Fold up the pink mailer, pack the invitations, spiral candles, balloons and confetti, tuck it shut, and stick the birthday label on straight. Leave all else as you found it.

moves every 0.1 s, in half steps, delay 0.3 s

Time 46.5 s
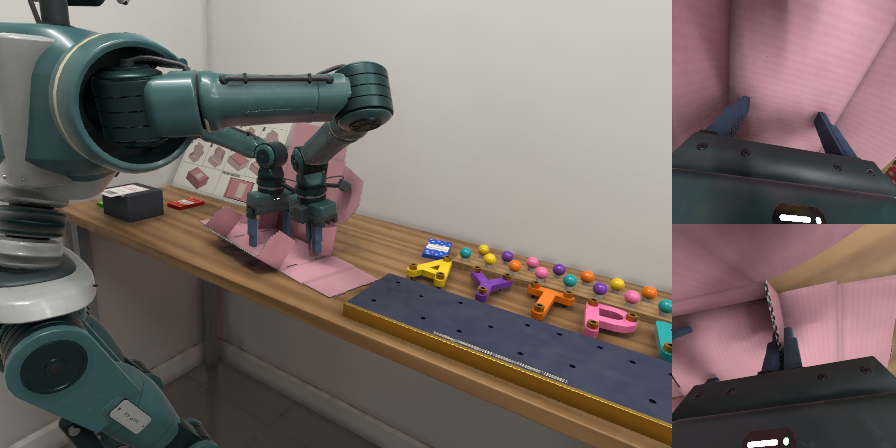C518 R494597489511599511570500429003e510508421 L465602514501600500428501431091e398532545

L493400499500502500460e493446513
L479410499500502500463e485452516
L449438498499502501500
L419468497499502501500
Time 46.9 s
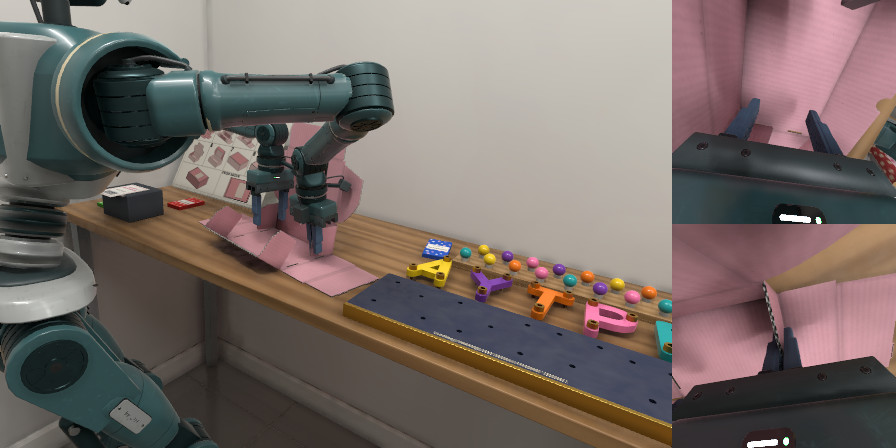C518 R494597490511599511570500429002e510508421 L464586515500600500428501430061e397525547

L401490496500502500500
L404502496500502500500
L432526495499502501500
L465544499
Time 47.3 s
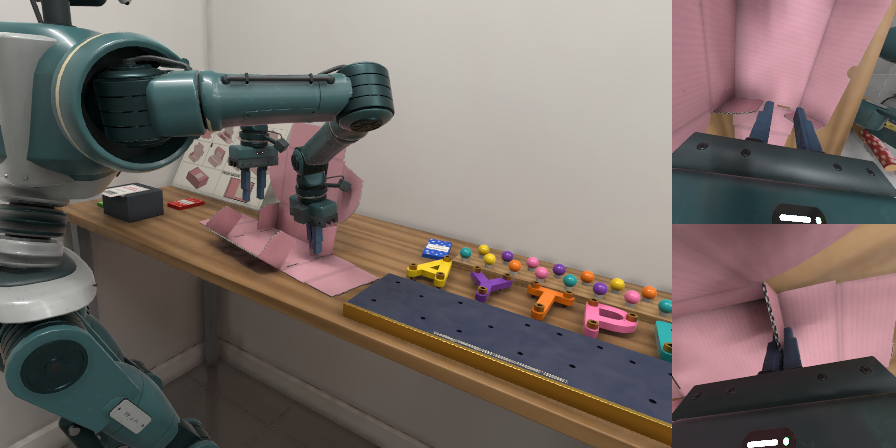C518 R494597490511599511570500429002e510508421 L452575514501600500427501431028e390518552

L487544499500502503500
L499532501
L512518511
L523516525
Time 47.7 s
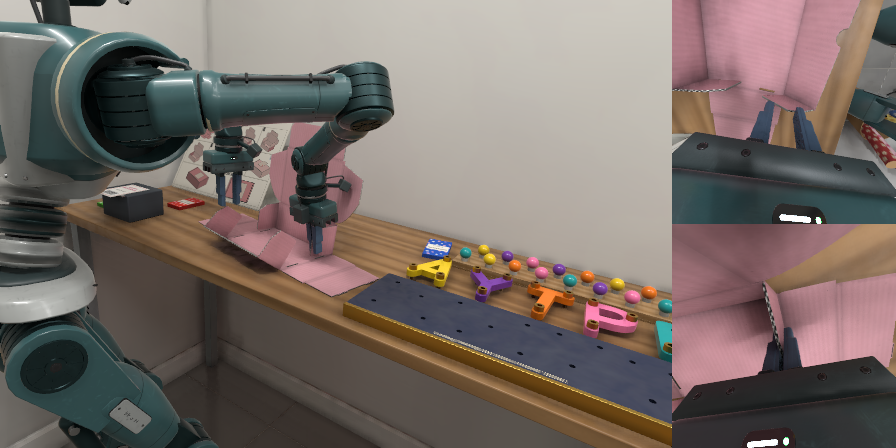C518 R494597490511599511570500429002e510508421 L439580513501600500426500432028e379520557

L532518536
L533520538e508502497
L533524538e514504494
L533524535e514506494
